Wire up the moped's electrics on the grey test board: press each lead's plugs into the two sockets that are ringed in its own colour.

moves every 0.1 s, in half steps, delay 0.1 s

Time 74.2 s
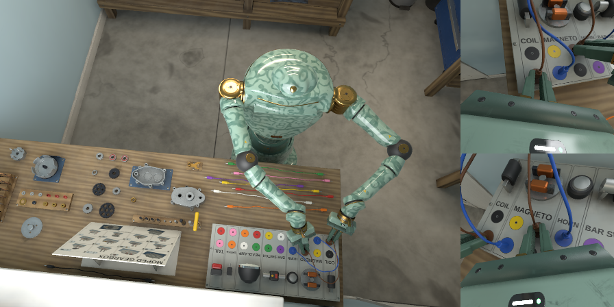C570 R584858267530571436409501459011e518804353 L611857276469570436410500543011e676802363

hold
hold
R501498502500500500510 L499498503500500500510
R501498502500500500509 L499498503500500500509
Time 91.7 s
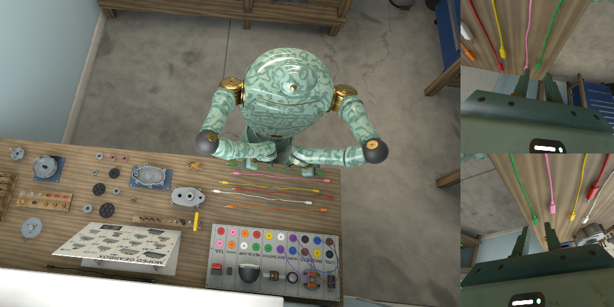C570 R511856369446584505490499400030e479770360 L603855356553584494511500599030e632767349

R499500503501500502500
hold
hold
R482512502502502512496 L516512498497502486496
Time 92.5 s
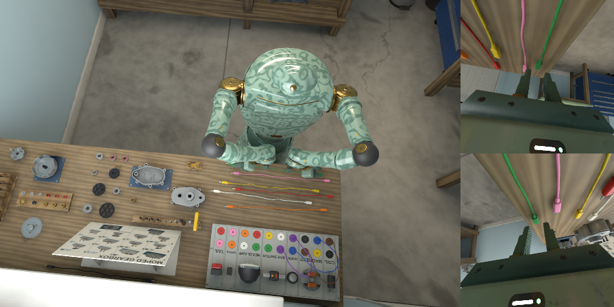C570 R504861370434575508489500401026e485773357 L609860356566575492512500599026e625770348

R488516502 L511516500499500492500
R492514503501500502500 L504514500
R494514502 L503514501499500498500
R499516503 L504514500
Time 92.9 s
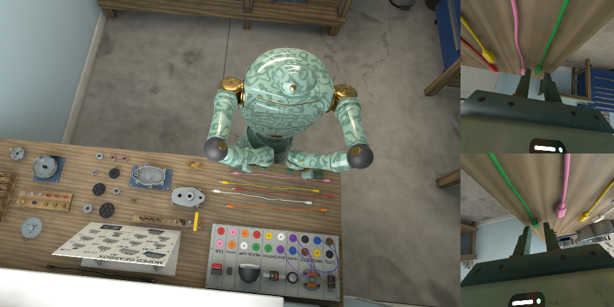C570 R501865370430571508488500401026e487777355 L611864356570571491512500599026e621773346

R498514501 L504512500
R498508501 L503508501
R498506501498500501500
hold
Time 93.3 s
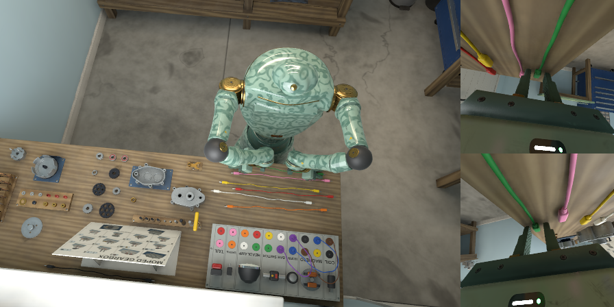C570 R501866371430571508488500401026e487779355 L612866356570570491512500599026e621775346

R498506501500500500474 L498500501500500500474
hold
hold
L500500500
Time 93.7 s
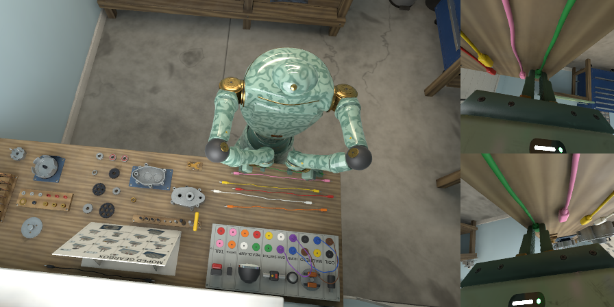C570 R501866371429570509488500401011e488779355 L612866356570570491513500599011e620775346

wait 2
R503484484493506486500 L487478488497494514500e538482505
R508460469486510473500 L473456474493488526500e564466511
R514444463482512468500 L467444467488486532500e569454519
R514444463483514470500 L467448469488486532500
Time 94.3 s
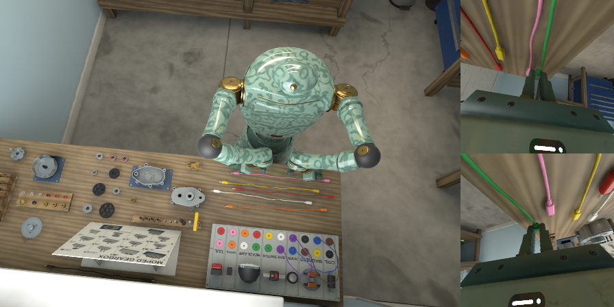C570 R503860366441580506482495402011e477773359 L608859352560580492505506600011e630770348

R516444456483514472500 L467448461488484532500
R514450452483512472500 L463452458488484532500
R517456447483512470500 L462458454488484532500
R517462441483512470500 L458464449488486532500
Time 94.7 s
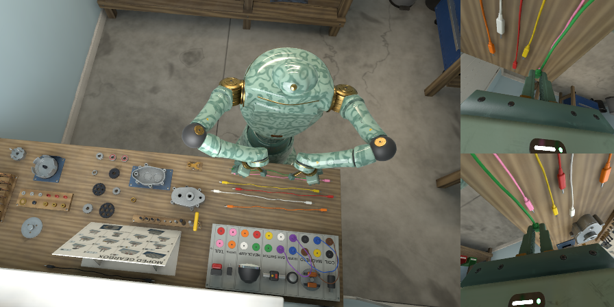C570 R506849356460592501471488405011e464767367 L600849343540591490492514599011e641764352

R516468434483512472500e455514523 L455468442489486534500
R517470430483512472500 L454470438489486534500
R519474425483514470500 L451474435490484531500
R519476423483512470500 L447476432488484532500
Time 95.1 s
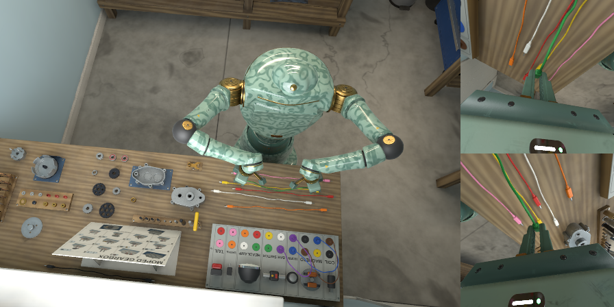C570 R510843341479598493459485410011e457771371 L590842330520597487478518596011e646766353

R518478421483512470500 L447480430488486532500
R522480420483512470500 L448480429489486534500
R523482417483512470500 L446482428489486534500
R520482416481512471500 L445482426486484533500
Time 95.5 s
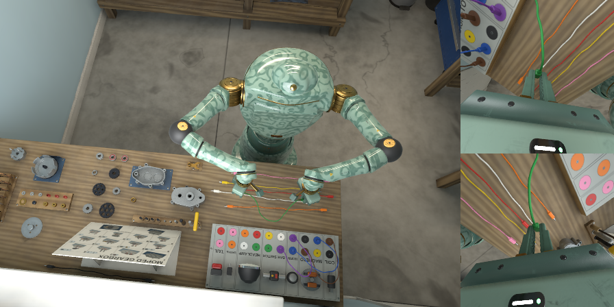C570 R514839326497599484449485415011e454774372 L581839317501598481465518592011e647770352

R520484416481514471500 L443484425486484533500
R522484415483512470500 L443484425488486532500
R524486414483512470500 L443486425489486534500
R523488413481512471500 L443486425487486535500
